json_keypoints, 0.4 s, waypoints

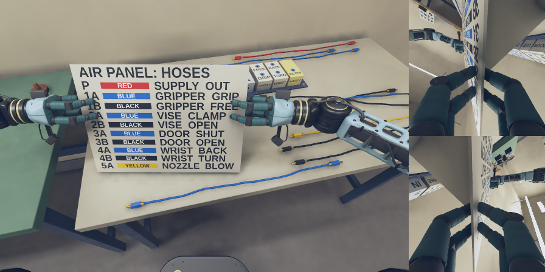R 481 -80 178, 18 98 -10, -85 21 48, 0, tips 19 -5 130, 19 7 130, -19 6 130, -19 -6 131. L 483 288 178, 17 -98 -10, 85 20 -49, 0, tips 19 6 130, 19 -6 130, -19 -6 130, -19 6 131. Base. Head 0 54. Camera 126 1 556, 58 0 -81, 0 -100 0
{"right": {"points": [458.7, -197.0, 190.5, 489.1, -81.7, 173.3, 472.1, -77.5, 183.0], "thumb": [18.6, -5.4, 130.3], "index": [18.6, 6.6, 130.1], "middle": [-18.6, 6.4, 130.0], "ring": [-18.6, -5.6, 130.8]}, "left": {"points": [462.4, 405.1, 190.8, 491.3, 289.5, 173.6, 474.3, 285.5, 183.4], "thumb": [18.6, 5.8, 129.7], "index": [18.6, -6.3, 129.9], "middle": [-18.6, -6.2, 129.8], "ring": [-18.6, 5.8, 130.5]}, "base": [0.0, 0.0, 0.000], "head": [0.001, 0.949]}

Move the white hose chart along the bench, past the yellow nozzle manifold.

{"right": {"points": [457.9, -199.2, 212.6, 488.6, -84.1, 195.2, 471.6, -79.8, 205.0], "thumb": [18.6, 25.7, 106.3], "index": [18.6, -35.8, 89.5], "middle": [-18.6, -36.0, 89.4], "ring": [-18.6, 37.3, 87.6]}, "left": {"points": [461.5, 403.8, 212.6, 490.8, 288.3, 195.1, 473.9, 284.2, 204.9], "thumb": [18.6, -25.2, 106.7], "index": [18.6, 35.7, 89.9], "middle": [-18.6, 35.5, 90.0], "ring": [-18.6, -36.0, 88.7]}}
